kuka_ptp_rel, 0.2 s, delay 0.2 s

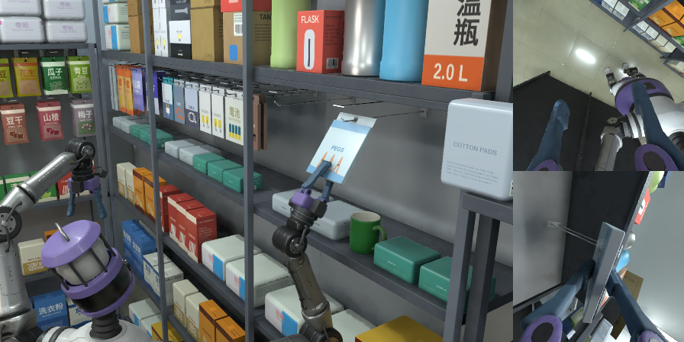R joints 84 50 2 115 1 -56 -85, 298 -514 1736, 41 -40 82, -58 57 57, 12. L joints 166 19 -144 61 -26 115 -158, 409 260 1508, 0 0 -100, 0 -100 0, 100. Torso joints 325. Camera -915 -602 2073, 94 21 -27, 22 -98 0

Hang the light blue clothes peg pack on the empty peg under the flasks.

R: PTP_REL {A1 -1.25, A2 -0.02, A3 0.60, A4 -3.02, A5 -0.38, A6 3.83, A7 0.44}
R: GRIP(0.5)
